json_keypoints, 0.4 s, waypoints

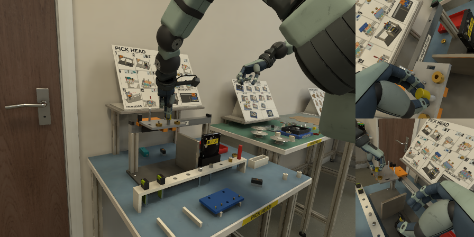R 481 -149 391, -28 50 -82, 87 50 0, 29, tips 12 18 105, 20 60 105, 5 61 105, -8 34 55. L 547 184 265, 2 -2 -100, -86 50 -3, 11, tips 12 -27 104, 20 -52 105, 5 -49 105, -9 -36 47. Base. Camera -27 565 401, 79 -58 -21, -58 -81 5
{"right": {"points": [515.5, -209.6, 489.0, 460.0, -161.4, 390.9, 502.8, -136.9, 391.1], "thumb": [12.3, 18.4, 104.8], "index": [20.1, 59.8, 105.0], "middle": [4.8, 60.8, 105.3], "ring": [-8.1, 34.0, 55.3]}, "left": {"points": [544.4, 186.3, 385.0, 533.7, 191.2, 264.6, 560.2, 175.9, 265.5], "thumb": [12.4, -27.2, 104.1], "index": [19.5, -51.7, 105.5], "middle": [5.4, -49.4, 105.1], "ring": [-8.8, -35.9, 46.7]}, "base": [0.0, 0.0, 0.000]}

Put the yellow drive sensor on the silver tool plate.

{"right": {"points": [515.4, -209.7, 489.0, 459.9, -161.6, 390.9, 502.9, -137.0, 391.1], "thumb": [12.5, 18.2, 104.2], "middle": [4.7, 60.7, 105.2], "ring": [-8.1, 34.0, 55.4]}, "left": {"points": [544.6, 186.1, 375.6, 538.5, 188.4, 255.4, 555.8, 178.3, 256.0], "thumb": [13.2, -35.9, 102.1], "index": [19.2, -44.8, 103.5], "middle": [5.2, -46.1, 103.9], "ring": [-8.8, -35.6, 46.6]}, "base": [-0.1, -0.1, 0.000]}
